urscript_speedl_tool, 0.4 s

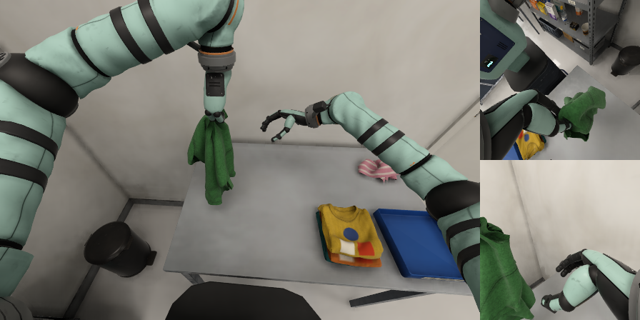R 88 344 436, -72 61 -33, -43 -1 90, 46, tips 13 11 104, 18 69 105, 4 69 105. L -53 235 367, 2 83 56, 3 -56 83, 0, tips 16 -34 105, 16 -47 105, 3 -37 104. Base. Camera 671, 0 73 68, 100 0 0

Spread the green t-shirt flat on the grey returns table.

speedl(in_tool([0.079, 0.044, 0.043, 0.46, -0.03, -0.32]), a=5) # right
rq_move(108) # right
set_thumb([0.000, 0.000, 0.000]) # right
set_index([0.000, 0.000, 0.000]) # right
set_middle([0.000, 0.000, 0.000]) # right
speedl(in_tool([0.000, 0.000, 0.000, 0.00, 0.00, 0.00]), a=5) # left
rq_move(255) # left
set_thumb([0.000, 0.000, 0.000]) # left
set_index([0.000, 0.000, 0.000]) # left
set_middle([0.000, 0.000, 0.000]) # left
set_base([0.000, 0.000, 0.000])
